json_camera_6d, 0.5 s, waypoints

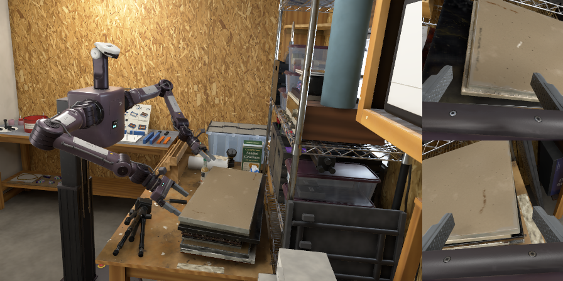R -120 252 1366, 79 59 15, -19 48 -86, 110. L 0 104 1902, 72 67 -18, -24 0 -97, 110. Base. Camera 861, 6 -96 -27
{"right": {"position": [-0.120, 0.252, 1.366], "rotation": [0.579, -0.652, -0.490, -0.191, 0.475, -0.859], "gripper": 0.110}, "left": {"position": [0.000, 0.104, 1.902], "rotation": [0.652, -0.741, -0.164, -0.241, 0.003, -0.970], "gripper": 0.110}, "base": [0.000, 0.000, 0.000]}

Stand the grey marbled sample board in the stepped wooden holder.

{"right": {"position": [-0.082, 0.274, 1.366], "rotation": [0.580, -0.650, -0.491, -0.192, 0.477, -0.858], "gripper": 0.110}, "left": {"position": [0.043, 0.131, 1.893], "rotation": [0.652, -0.741, -0.162, -0.241, 0.000, -0.971], "gripper": 0.110}, "base": [0.000, 0.000, 0.000]}
